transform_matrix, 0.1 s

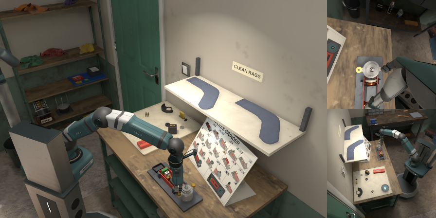R 131 -622 125, 57 17 -80, -76 -25 -60, 96, tips 15 -12 123, 21 102 125, 4 106 126. Base. Camera -761 -972 1139, 76 36 -54, 42 -91 -2
matrix: 0.302 -0.761 0.574 0.131 -0.953 -0.247 0.175 -0.622 0.009 -0.600 -0.800 0.125; gripper: 0.096; thumb: 0.015 -0.012 0.123; index: 0.021 0.102 0.125; middle: 0.004 0.106 0.126
base: 0.000 0.000 0.000

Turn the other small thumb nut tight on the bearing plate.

matrix: -0.198 -0.781 0.592 0.133 -0.980 0.156 -0.121 -0.645 0.002 -0.604 -0.797 0.118; thumb: 0.016 -0.012 0.123; index: 0.021 0.107 0.124; middle: 0.005 0.114 0.124
